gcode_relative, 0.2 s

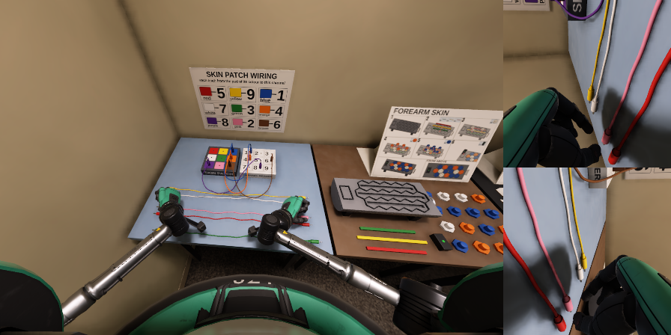R 352 -192 34, -2 -77 -64, 100 -7 5, 8, tips 15 31 124, 15 63 125, 7 44 74, -10 40 66, -21 40 59. L 392 342 34, 9 76 -64, -100 7 -5, 7, tips 15 -31 124, 16 -62 126, 7 -44 75, -10 -40 66, -21 -39 59. Base. Head 0 49. Camera 89 0 618, 64 0 -77, 0 -100 0

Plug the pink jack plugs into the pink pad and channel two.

T1 G91 G1 X0.4 Y-0.1 Z-10.0 A0.0 B-0.5 C-0.5 S7.2
T2 G91 G1 X0.9 Y0.2 Z-10.2 A0.0 B0.0 C0.3 S7.3
